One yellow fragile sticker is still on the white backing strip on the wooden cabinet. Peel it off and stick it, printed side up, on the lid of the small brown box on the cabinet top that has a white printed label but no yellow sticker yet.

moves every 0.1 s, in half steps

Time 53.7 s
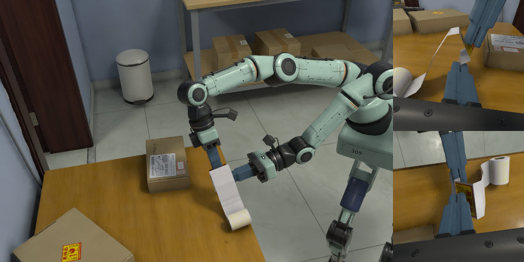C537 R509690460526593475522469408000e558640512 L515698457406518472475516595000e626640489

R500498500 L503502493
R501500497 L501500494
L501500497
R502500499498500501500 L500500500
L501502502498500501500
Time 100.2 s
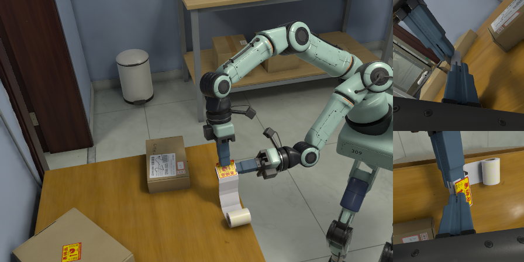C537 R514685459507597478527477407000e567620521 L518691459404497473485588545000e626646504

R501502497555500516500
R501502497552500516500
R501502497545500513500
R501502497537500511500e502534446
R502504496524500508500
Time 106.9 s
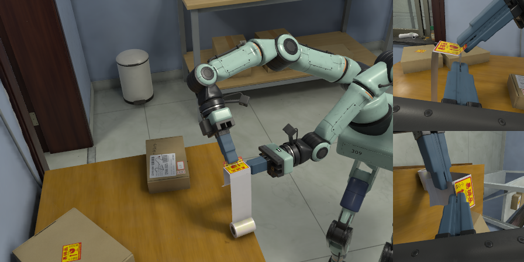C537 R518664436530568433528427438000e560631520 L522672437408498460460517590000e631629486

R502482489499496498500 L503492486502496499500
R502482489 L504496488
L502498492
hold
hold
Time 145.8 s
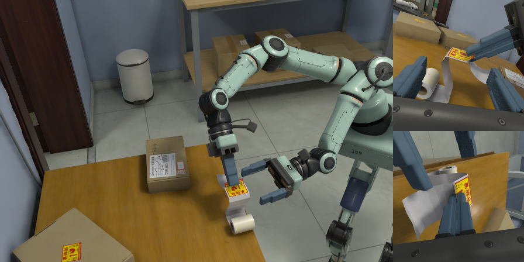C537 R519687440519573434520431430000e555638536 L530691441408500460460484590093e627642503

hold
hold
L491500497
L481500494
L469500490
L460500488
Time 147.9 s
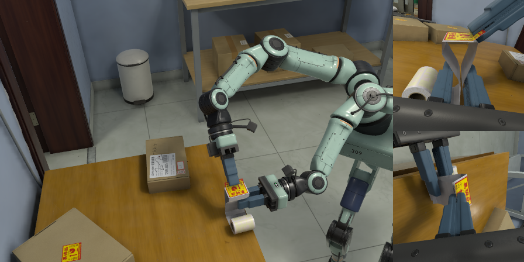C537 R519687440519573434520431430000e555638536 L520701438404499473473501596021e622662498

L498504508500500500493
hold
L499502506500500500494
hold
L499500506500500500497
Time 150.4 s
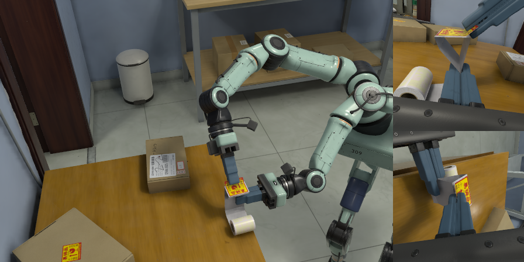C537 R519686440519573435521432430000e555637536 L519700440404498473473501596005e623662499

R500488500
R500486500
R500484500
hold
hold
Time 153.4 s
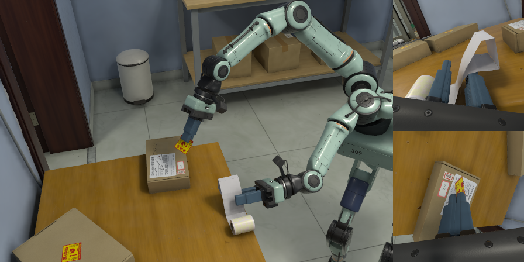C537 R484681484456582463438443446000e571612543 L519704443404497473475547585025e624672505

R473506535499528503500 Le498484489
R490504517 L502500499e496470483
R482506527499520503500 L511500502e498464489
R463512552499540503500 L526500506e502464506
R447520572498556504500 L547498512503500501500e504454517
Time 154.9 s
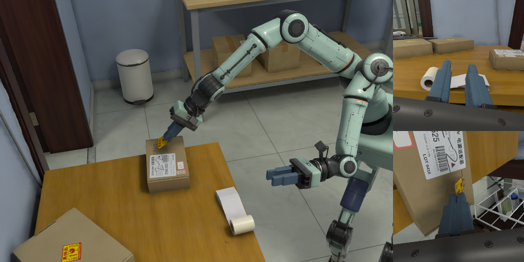C537 R468695505434575492426433489000e568616534 L545692450404490473472519594025e628644510

hold
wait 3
R500502500
R500504500
R500508500
R498512501501500497500
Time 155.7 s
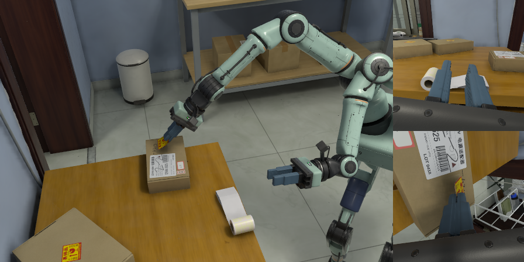C537 R468695505434575492426433489000e568616534 L545692450404490473472518594025e628643510

R498514501
R498516501501500494500
R498516501500500490500
R498514501504500481500
R498512501504500471500
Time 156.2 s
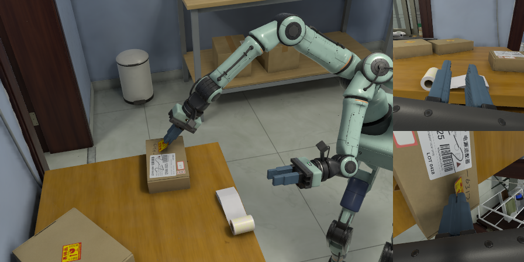C537 R467698505438578492423438488000e566619535 L545692450404490473472518594025e628644510

R500510500505500465500
R502508499504500463500
R502508499504500463500
R501506497504500463500
R499506498504500463500
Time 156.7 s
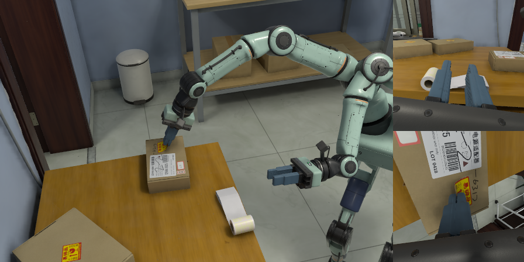C537 R467700505459591496410458487000e559629535 L545692450404490473472518594025e628643510

R499504498505500465500
R502504499505500468500
R504504499504500473500
R506508501502500482500e481604440
R507512503e488576457
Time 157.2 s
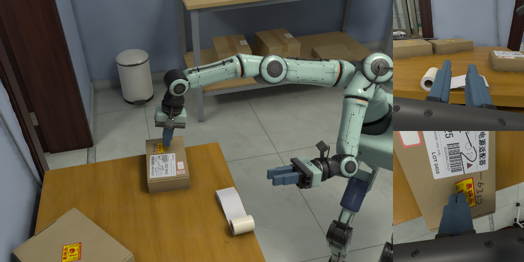C537 R467701504477597498404477486000e552649524 L545692450404490473472518594025e628643510

R504514502e494540480
R502516503e497514495
R501514502e495500503
R500516500e496496508
R500518500e496494508
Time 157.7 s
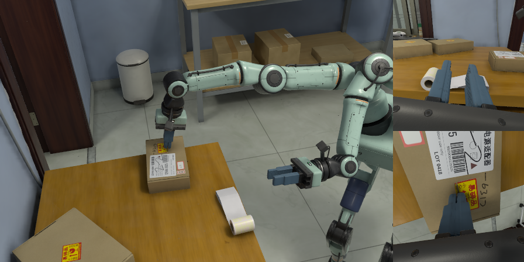C537 R468703505480598498403479486000e552654522 L545692450404490473472518594025e628644510

R500520500e497492509
R500502500e499506496
hold
hold
hold
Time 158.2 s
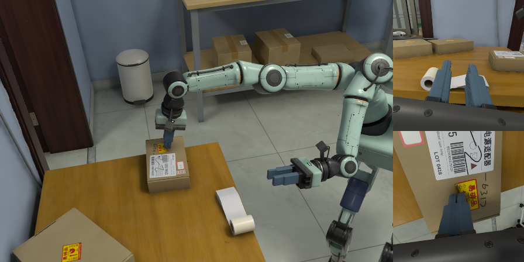C537 R468703505480598498403480486000e552654522 L545692450404490473472518594025e628644510

hold
hold
R501500502500500500512
hold
hold
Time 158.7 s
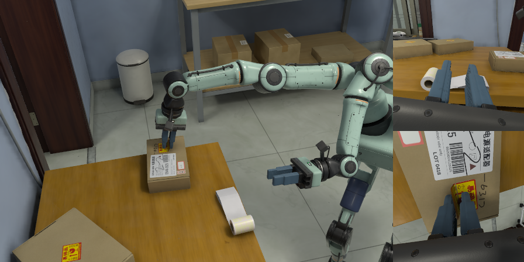C537 R468703505480598498403480486012e552653523 L545692450404490473472518594025e628644510

hold
R500498500e497514488
R500492500e498518482
R499484498501500502496e501500494
R493478497498500508500e506448527
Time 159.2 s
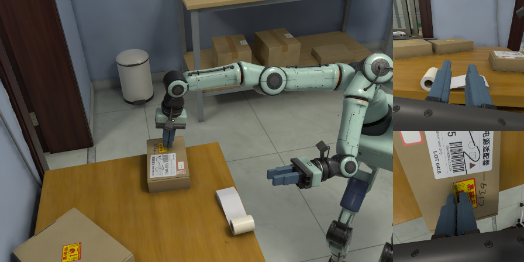C537 R468702505480598498403480486007e552654522 L545692450404490473472518594025e629644510

R493478497496502512500e512414550
R493480500497502517493
R486488497496502519500
R472498495495502521500
R465504495495500518500
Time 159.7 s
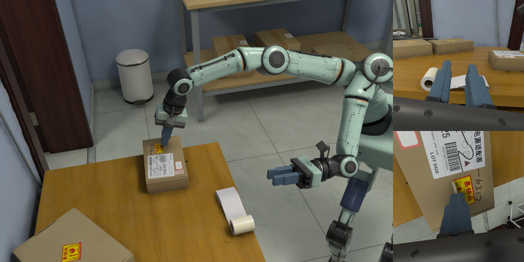C537 R465699504468595496406468488000e554641529 L545692450404490473472518594025e628644510

R463508496
R473510496499500506500
hold
hold
hold
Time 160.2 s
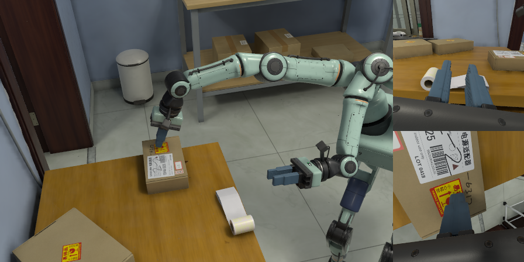C537 R461700504465594495407465488000e553646527 L545692450404490473472518594025e628644510

R500500500
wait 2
R497500499
R496500501499500503500
R492502498
R489502498499500506500
R486504497500500507500
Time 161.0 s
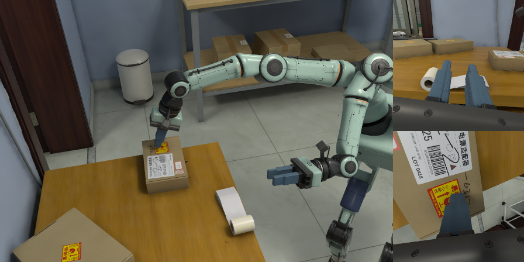C537 R460701504464593495408464488000e553647527 L545692450404490473472518594025e628644510

R486506497500500507500
R490508500499500506500
R494510499
R497512499
R500514500
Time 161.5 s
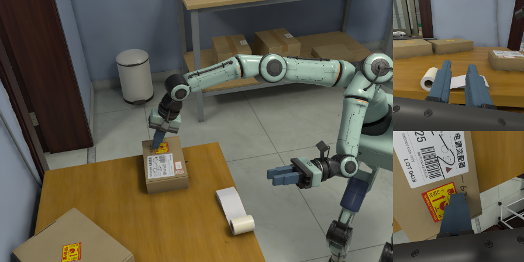C537 R458702503461592495409460488000e553647527 L545692450404490473472518594025e628644510

R500514500
R500516500
R498518501
R498502501500500500500
hold
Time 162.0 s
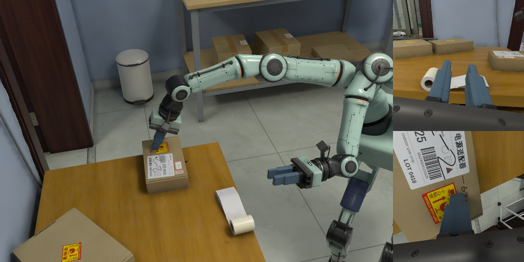C537 R458703503460591494409459488000e553647528 L545692450404490473472518594025e628644510

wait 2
R500502500
hold
R500500500502500499500
R503492501
R507482503
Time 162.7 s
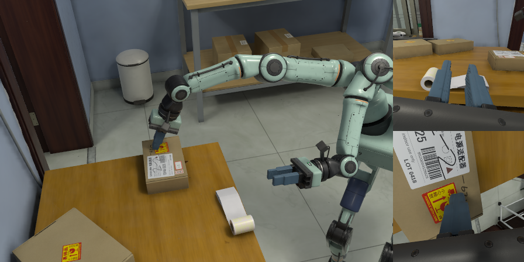C537 R458702503460592495409460488000e553647527 L545692450404490473472518594025e628644510

R514484503
R522494504
R521512503
R516522502
R510508500
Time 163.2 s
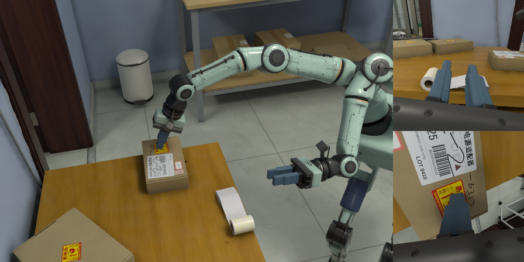C537 R461703504460592495409460488000e555640530 L545692450404490473472518594025e628644510

R508488502
R517484503
R525490505
R524510503
R516522502
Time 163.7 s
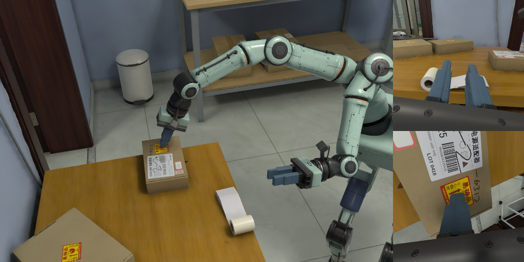C537 R465702504460592495409460488000e557634533 L545692450404490473472518594025e628644510

R507522500
R503512501
R507484500
R511460502
R510452500
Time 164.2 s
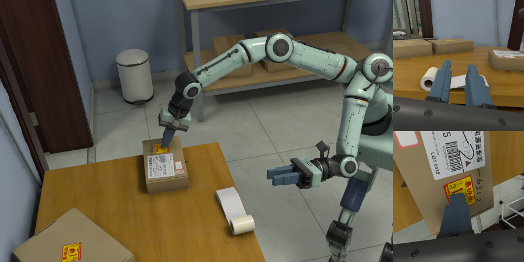C537 R466700505460592495409460488000e558632533 L545692450404490473472518594025e628644510

hold
hold
hold
hold
hold
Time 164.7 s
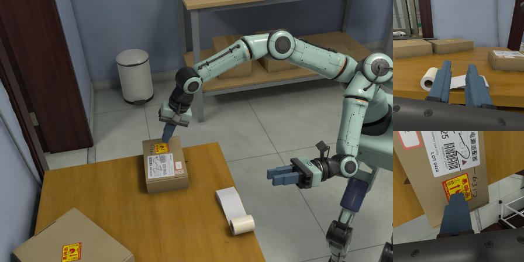C537 R466697505460592495409460488000e559630533 L545692450404490473472518594025e628644510

R524464503499500506520
R545430506498500511540
R564400509497500517500
R570396510498500518500
R553424507497500514500
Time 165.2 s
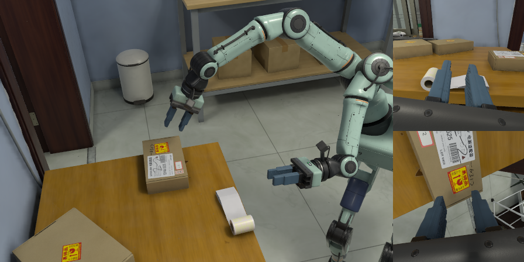C537 R476682506452588494413452488040e569615537 L545692450404490473472518594025e628644510

R531458503
hold
R504496502
hold
hold
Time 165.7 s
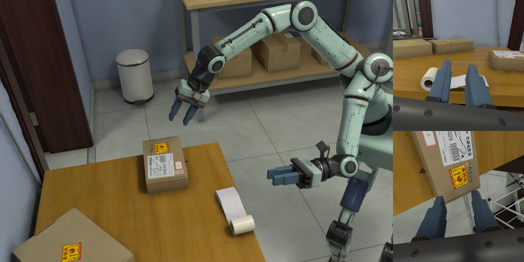C537 R478679506450587493414450489040e574609538 L545692450404490473472518594025e628644510

hold
hold
hold
hold
hold
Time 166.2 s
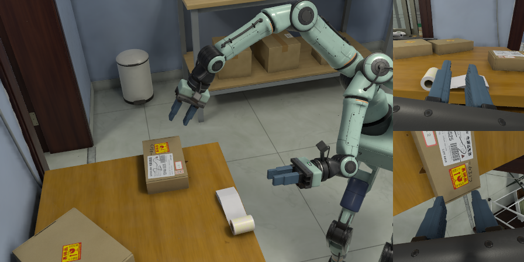C537 R478679506450587493414450489040e574609538 L545692450404490473472518594025e628644510

done
